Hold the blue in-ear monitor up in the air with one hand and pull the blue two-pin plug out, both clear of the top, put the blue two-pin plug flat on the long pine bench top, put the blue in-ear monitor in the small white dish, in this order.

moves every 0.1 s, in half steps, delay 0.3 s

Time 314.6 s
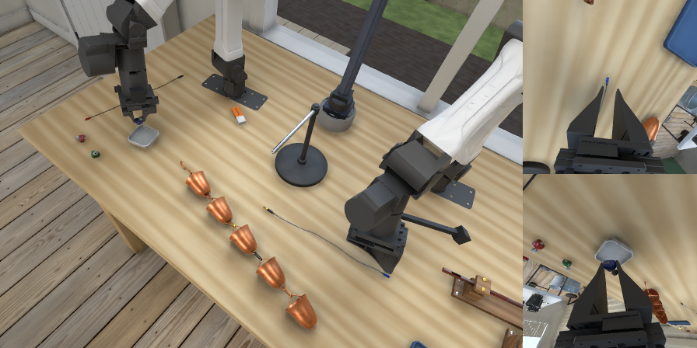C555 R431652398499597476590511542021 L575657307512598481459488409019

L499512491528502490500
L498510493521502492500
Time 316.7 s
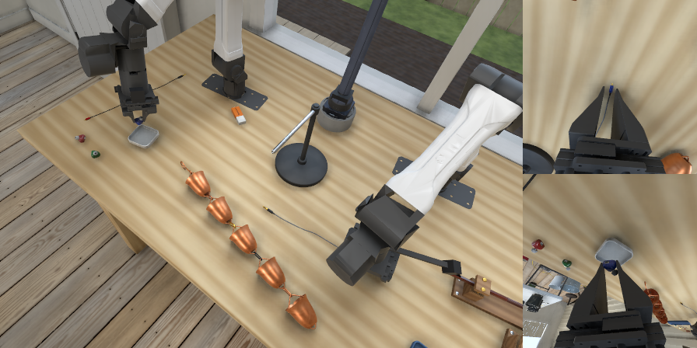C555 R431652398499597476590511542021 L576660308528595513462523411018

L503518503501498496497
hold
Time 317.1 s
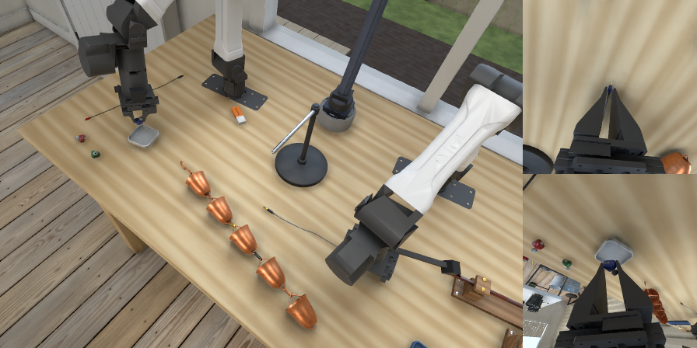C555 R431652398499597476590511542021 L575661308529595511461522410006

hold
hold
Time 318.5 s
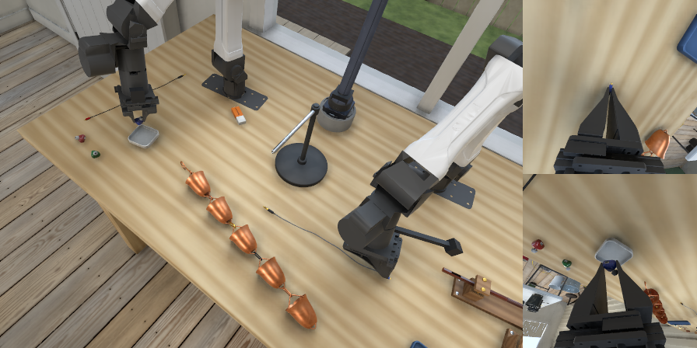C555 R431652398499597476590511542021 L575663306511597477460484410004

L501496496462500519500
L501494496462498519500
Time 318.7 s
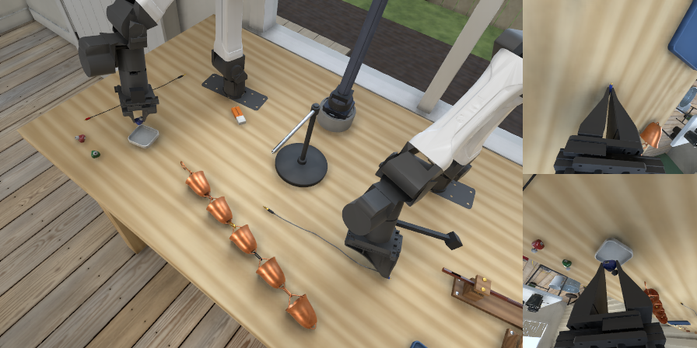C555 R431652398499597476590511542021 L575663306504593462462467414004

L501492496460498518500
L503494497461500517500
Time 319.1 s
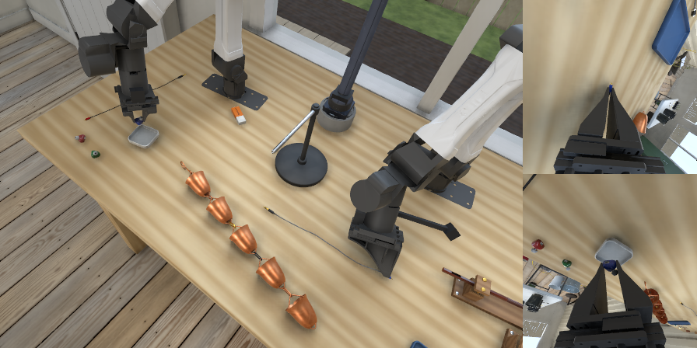C555 R431652398499597476590511542021 L574663305492580441467442425004

L504500499474500508500
L504500499496498499500
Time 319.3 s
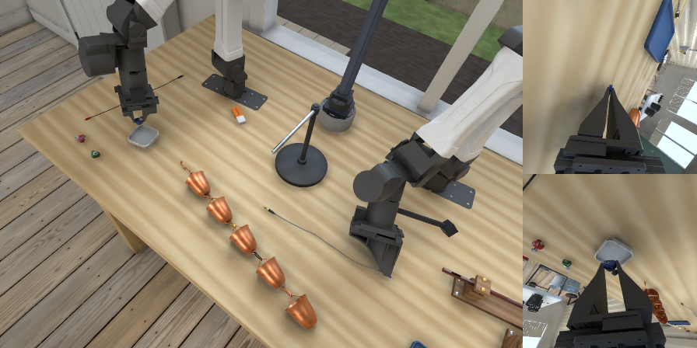C555 R431652398499597476590511542021 L574663304488572432470432433004

L503496499518498491500
L499496502532498487500
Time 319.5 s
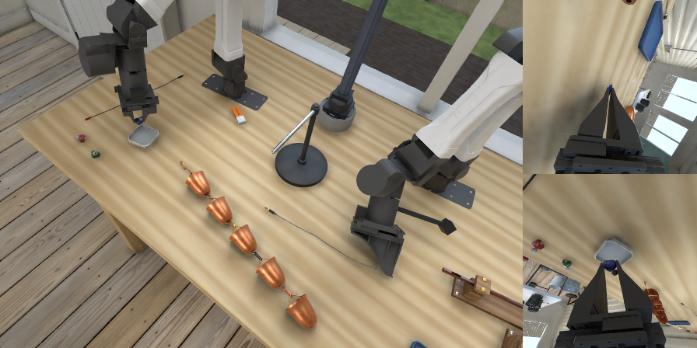C555 R431652398499597476590511542021 L574663304484564424474423441004

L498492499535498489500
L497498501536498487500
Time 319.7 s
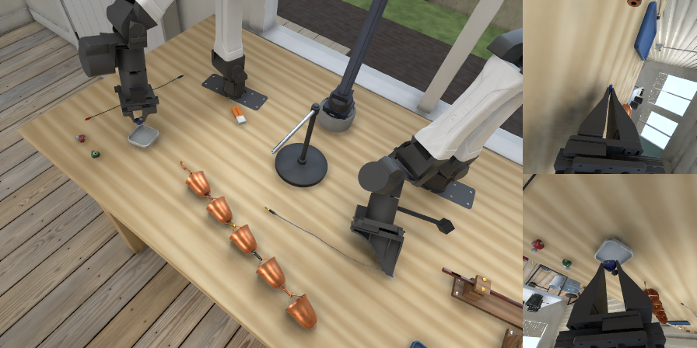C555 R431652398499597476590511542021 L575663304486565425473425440004

L497504503537498485500
L499510504539500483500
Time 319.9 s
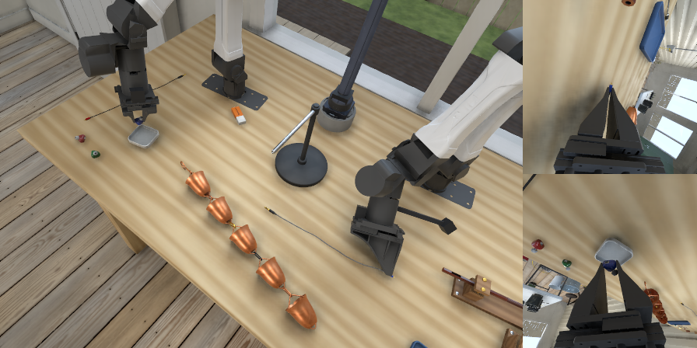C555 R431652398499597476590511542021 L575663305491574433469434431004

L499510504540500482500
L499506504535500484500
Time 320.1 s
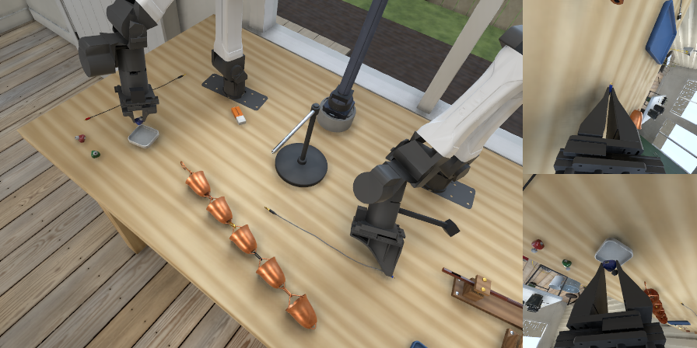C555 R431652398499597476590511542021 L576663305495581442466444424004

L497504503530500487510
L497502501519500494500
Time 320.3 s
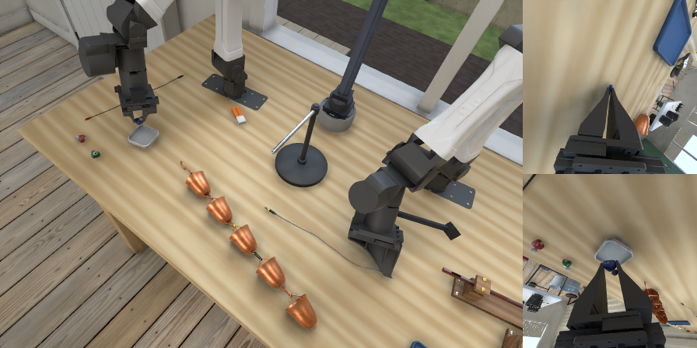C555 R431652398499597476590511542021 L576663305499587450464453419004

hold
L503508505508502496500
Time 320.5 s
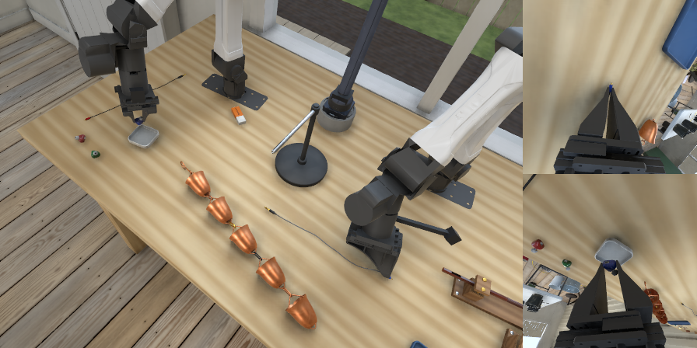C555 R431652398499597476590511542021 L576664306506593463461468414006

hold
L503508505
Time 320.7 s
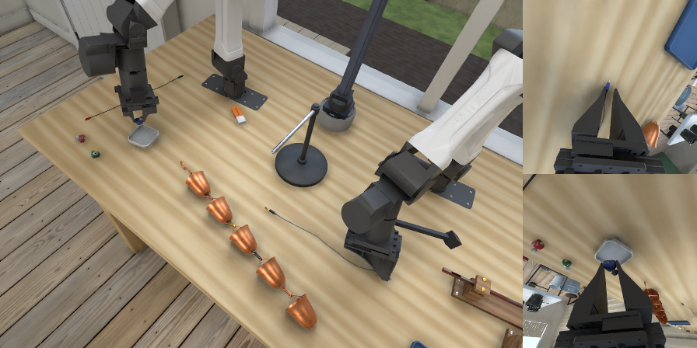C555 R431652398499597476590511542021 L575663305507594466461471412014

L503504505506502500505
L499488508504502501500
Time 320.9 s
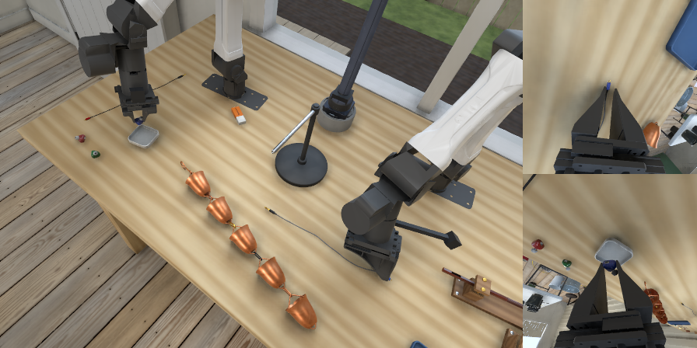C555 R431652398499597476590511542021 L575663305507594466461471412014

L499468516502500501505
L494438523
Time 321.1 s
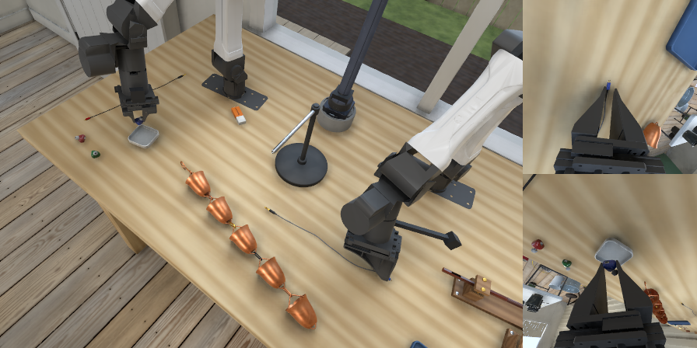C555 R431652398499597476590511542021 L575663305507594466461472412016

L487416525499500504506
L486420523
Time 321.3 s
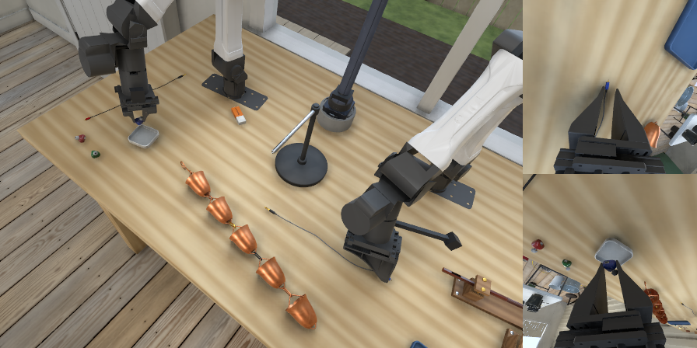C555 R431652398499597476590511542021 L575662306508594467460472412024

L492442516
L499466510
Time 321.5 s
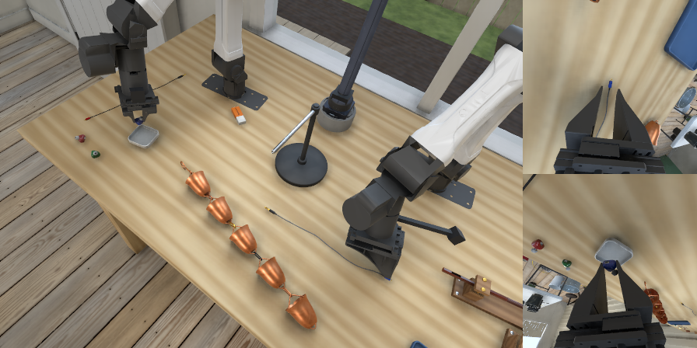C555 R431652398499597476590511542021 L575657308508594468460473412030

hold
hold
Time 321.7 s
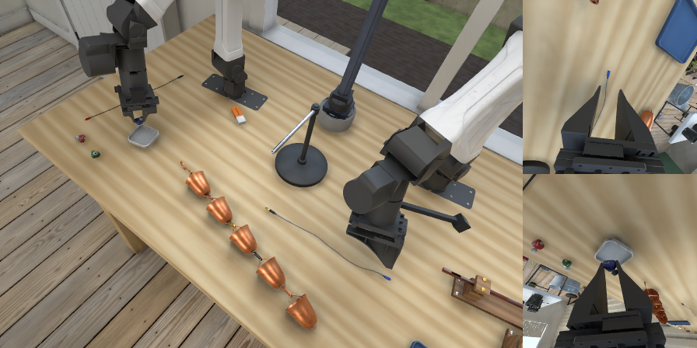C555 R431652398499597476590511542021 L574650310506594467461472412030

hold
R502504488504496499500
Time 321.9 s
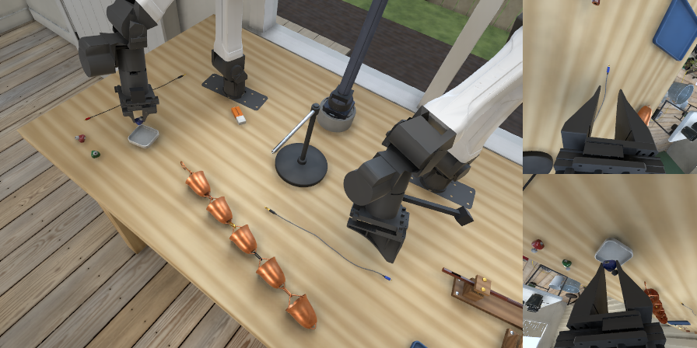C555 R431652398499597476590511542021 L574648311507594468460473412030

R505514478506492496500
R507534479506490496500
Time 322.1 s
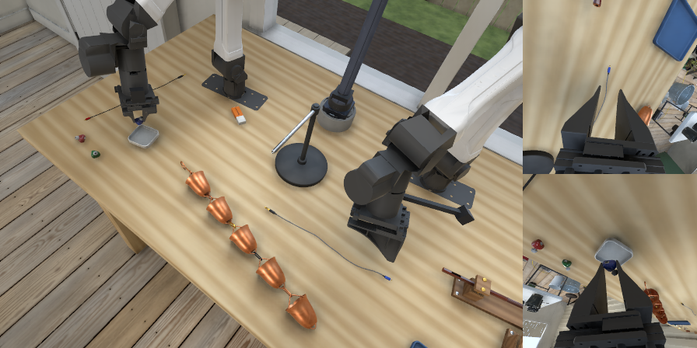C555 R431652398499597476590511542021 L574648311507594468460473412030

R503548491505490497500
R503548497504492499500
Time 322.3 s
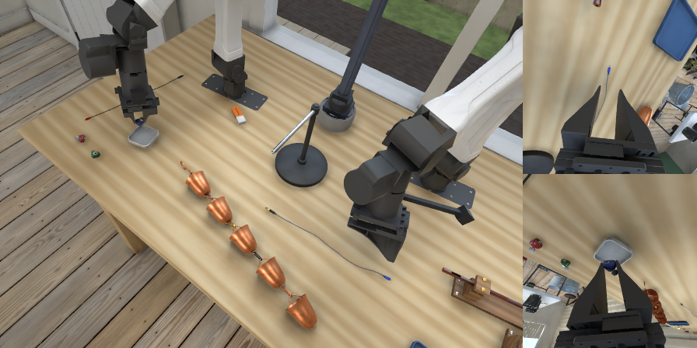C555 R432653396502597478589509545021 L574648311507594468460473412030

R504542501504494499500
R504530501
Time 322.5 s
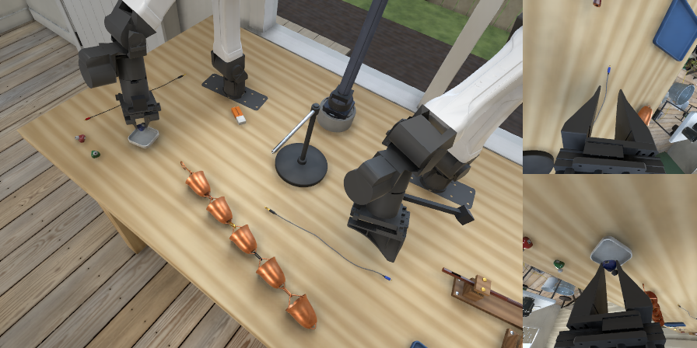C555 R432657395503598479588508547021 L574648311507594468460473412030

R501522503503496499512
hold
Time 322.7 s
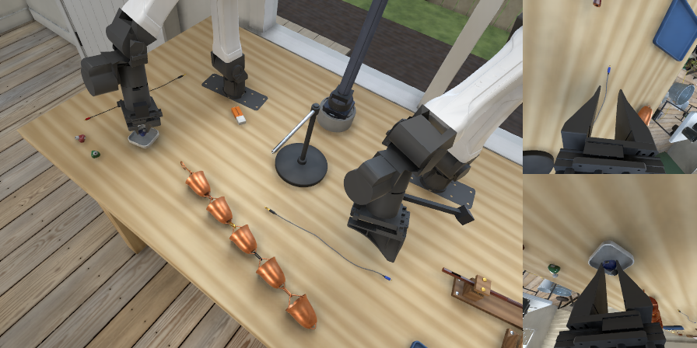C555 R433661395504598479587507549021 L574648311507594468460473412030

hold
hold
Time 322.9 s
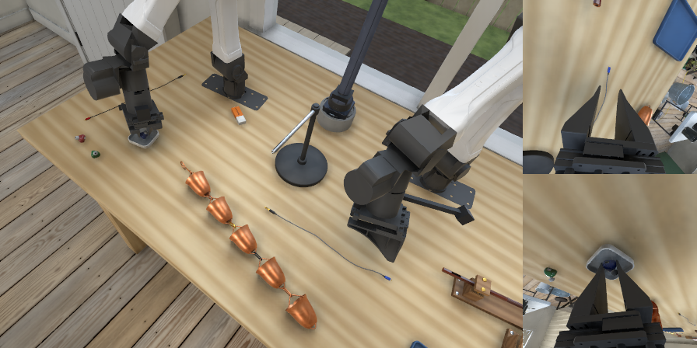C555 R432662395503598479587508549032 L574648311507594468460473412030

R508514507
hold
